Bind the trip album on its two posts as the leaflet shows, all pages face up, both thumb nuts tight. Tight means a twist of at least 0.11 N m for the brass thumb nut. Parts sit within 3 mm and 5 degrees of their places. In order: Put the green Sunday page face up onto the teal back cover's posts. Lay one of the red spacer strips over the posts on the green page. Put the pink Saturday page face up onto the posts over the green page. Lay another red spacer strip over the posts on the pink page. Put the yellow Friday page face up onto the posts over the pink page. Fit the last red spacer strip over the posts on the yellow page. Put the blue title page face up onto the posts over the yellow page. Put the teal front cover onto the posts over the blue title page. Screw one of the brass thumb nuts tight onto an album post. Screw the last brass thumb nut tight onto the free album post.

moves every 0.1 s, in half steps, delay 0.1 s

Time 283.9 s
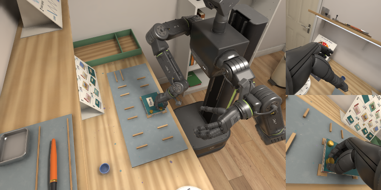C550 R510725414499600499401499512013t512526604i520551605m505551605r491536547l482535543e508640470 L538634335415541532538508592081t513510603i518411604m503410605r489410602l476412586e620685350

hold
Rt501511497i499494498m500495499
Rt501505499i500497499m500498499
Rt500499500i500501500m500500499
Rt500499500m500501500
Rt500499500i499502500m500502500
Rt500498500i500502500m500503500
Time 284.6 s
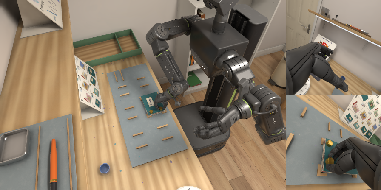C550 R510725414500600500401500513017t512523604i520553605m505552605r491536547l482535543e509640470 L537634336415541532538508592081t513510603i518411604m503410605r489410602l476412586e620685350

Rt500496500i500504500m500504500
Rt500496500i500506500m500505500r500498502l500498502
Rt501498500m500504500r500499503l500499502
Rr500498506l501498505
Rr500499504l500499502
R502500503500488500500l501498503
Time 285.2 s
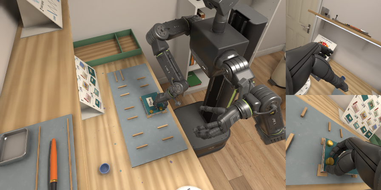C550 R510725414500600500401500513026t512520604i520559605m505558605r491535549l482534545e509640470 L537634335415541532538508592081t513510603i518411604m503410605r489410602l476412586e620685350

R502500503500472500500r500500502l500499502e486504515
R502500503500440500500e460520544
R502500503502406499500r500500502e433548578
R501500504500380500500m501501500r500500502l501501501e418564612
R500498503500368500500
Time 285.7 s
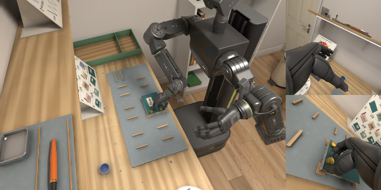C550 R511725414500600500400500491027t513520604i520560605m505558605r491534554l482532549e503642476 L538634335415541532538508592081t513510603i518411604m503410605r489410602l476412586e620685350

R500498503498366501500
R502498503500364500500l500500501e463504596
R502500503499366498500e473504582
R502500506500370497500e488484551
R501498504498382497500
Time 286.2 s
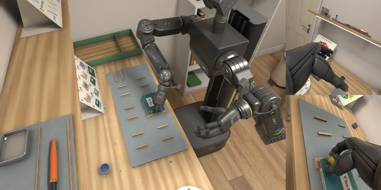C550 R511726414499600502451502413027t513520604i520560605m506559605r491534556l482533550e492648497 L537634336415541532538508592081t513510603i518411604m503410605r489410602l476412586e620685350

R497494500496402498500e504474502
R495492496494418499500
R498494497496424498500
R498498501499410498500
R501500504500388497500e499614486
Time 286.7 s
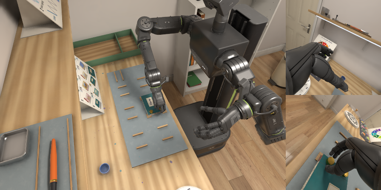C550 R510725414499600501533502405027t513520604i520560605m506559605r491534556l482533550e491648501 L538634335415541532538508592081t513510603i518411604m503410605r489410602l476412586e620685350

R502498503499372496500
R506498501498366497500e528564423
R506496501498398497500
R504498502499442498500
hold
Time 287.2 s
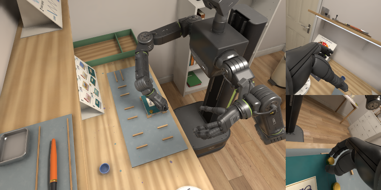C550 R510725414499600500590501457027t513520604i520560605m506559605r491534556l482533550e493666493 L537634335415541532538508592081t513510603i518411604m503410605r489410602l476412586e620685350

hold
hold
hold
hold
R501498502
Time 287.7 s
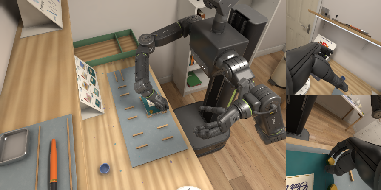C550 R510725415500600500596500472027t513520604i520560605m506559605r491534556l482533550e494667490 L537634336415541532538508592081t513510603i518411604m503410605r489410602l476412586e620685350

R498498501
hold
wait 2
Rt500501500i500498500m500499500
Rt500504500i500494500m500496500
hold
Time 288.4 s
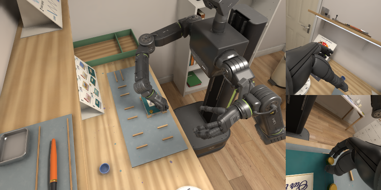C550 R510725414500600500596500472026t513520604i520559606m506559605r491534556l482533550e494667490 L537634335415541532538508592081t513510603i518411604m503410605r489410602l476412586e620685350

Rt500504500i500494500m500496500
Rt500504500i500494500m500496500
Ri500499499m500496500
Rt500499500i500500499m500495500
Rt500501500i500497499m499500500
Rt500506498i500493499m499498499r500500499l500500499
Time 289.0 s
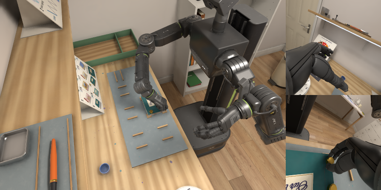C550 R510725414500600500596500472017t513524605i520554605m506553606r491534556l482533550e494667490 L537634335415541532538508592081t513510603i518411604m503410605r489410602l476412586e620685350

Rt501511497i499492498m499496498r500500497l500500498
R501500502500504500500i499493498l501500498
R501500502500534500500t501509498l501500498
R501500502498574501500r500500498l501501498e478480555
R500500503498606501500i498493498r500500498
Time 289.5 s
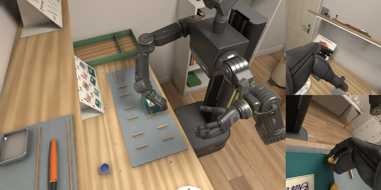C550 R510725414500600501592500461014t512525604i521552605m505552605r492534553l483533548e494667491 L537634335415541532538508592081t513510603i518411604m503410605r489410602l476412586e620685350

R501498504498618501500t502510497i498492498r500500498l500500498
R502498503497608500500t502511497m500496499r500500498l500500498e490414537
R501498502497592500500t502512496i498490497m500495498r500500498
R501498502497578500500r500500498l500500498
R502498503497572500500m500496498r500501498e524402468
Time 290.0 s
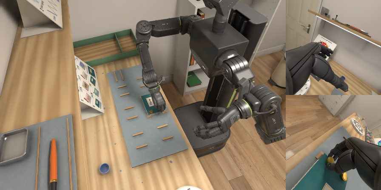C550 R510725414499600501539501408013t512526604i520552606m505551605r492534550l482533545e490653502 L537634336415541532538508592081t513510603i518411604m503410605r489410602l476412586e620685350

R504500505499570498500e511458487
R502500503499570498500e492524513
R500498503497574500500
R498498501497590500500t505512497r500501499l500501499
R500498500498606501500e499558478
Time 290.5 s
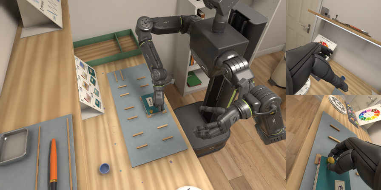C550 R510725415500600501487501401013t511526604i520552606m505552605r492535548l482533544e491646501 L537634336415541532538508592081t513510603i518411604m503410605r489410602l476412586e620685350

R500498500498620501500e511544447
R500498500498624501500e526514420
R501498502500626503500e535504405
R501498502500626503500e554466387
R501498502500626503500m500498499r500501499l500501500e577428375
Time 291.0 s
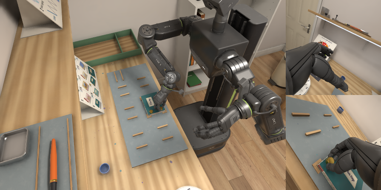C550 R510726414501600500421501439013t512525604i520551606m505551604r492535547l482534543e494653491 L537634336415541532538508592081t513510603i518411604m503410605r489410602l476412586e620685350

R501498502501624504500e596414373
R501496502502594503500e581436407
R501496502501554502500
hold
hold
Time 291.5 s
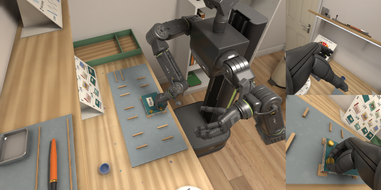C550 R510726414500600500401500511013t511525604i520551606m505552604r492536547l482535543e508640470 L538634335415541532538508592081t513510603i518411604m503410605r489410602l476412586e620685350

hold
hold
Rt503508498i499495499m500499500
Rt500501500i500499500
Rt500499500i500501500m500501500
Rt500499500i500502500m500502500
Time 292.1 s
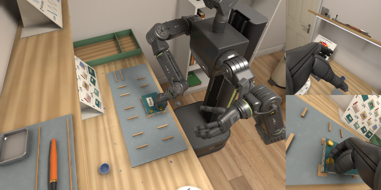C550 R510725414500600499401500513015t511524605i520551606m505552605r492536547l482535543e509640469 L537634336415541532538508592081t513510603i518411604m503410605r489410602l476412586e620685350

Rt501498500i500502500m500503500
Rt501498500i500503500m500503500
Rt501495500i500507500m500505500r500499502l500499502
Rt501497499r500499503l501498503
Rt501499500i500504500r500498506l501498505
Rr500500504
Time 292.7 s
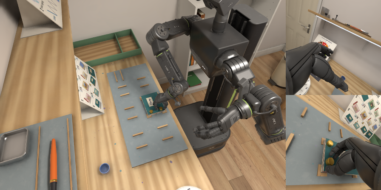C550 R510725414500600500401500513027t512519604i520559606m505558605r492535549l482534545e509640469 L537634335415541532538508592081t513510603i518411604m503410605r489410602l476412586e620685350

R502498503500494500500m500501500r500500503
R502498503500480500500r500500502l500500502e491504509
R502500503500456500500e471514531
R502500503500420500500e441538568
R502500503500390500500r500500501l500500501e423562598
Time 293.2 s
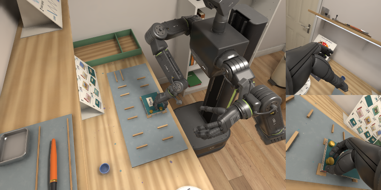C550 R510725414500600500400500497027t512519605i520559606m505559605r492535554l482533549e507640471 L538634335415541532538508592081t513510603i518411604m503410605r489410602l476412586e620685350

R500500503500372500500e425556614
R500500503500366500500r500499501
R501498504500364500500
R502498503499364498500e471498586
R501498504499368498500e481492566
